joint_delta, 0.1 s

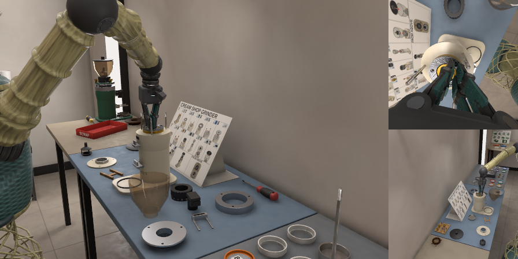R joints 158 42 28 122 -48 -61 -33, 594 -236 254, 3 12 -99, -97 25 0, 7. Torso joints 507. Base. Camera -122 -1368 594, 61 74 -27, 77 -64 -1

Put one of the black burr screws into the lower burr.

R499499500500500501500510 B500500500
